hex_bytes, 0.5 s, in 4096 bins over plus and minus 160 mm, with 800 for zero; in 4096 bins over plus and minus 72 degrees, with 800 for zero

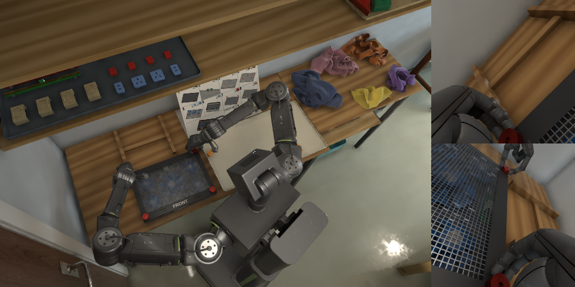R -44 1312 656, 2 100 0, -100 2 -4, 18, tips 11 24 104, 20 54 105, 5 56 105, -8 34 50, -18 33 45. L -328 1311 531, 0 100 -2, 35 -2 -94, 17, tips 13 -25 104, 20 -55 105, 5 -54 105, -8 -34 51, -18 -33 46. Base. Camera 1362, 4 88 47, 100 -4 0

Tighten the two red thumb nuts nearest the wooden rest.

7FB8027F380C802DC4F468117D980C7F98168008018107FC7FD8157ED7FE80D7F17FD7ED7F980A7FFD0FF367DC8DA84F80B79C81E80779D82F8027F67DD7FA7EF7E4800800800
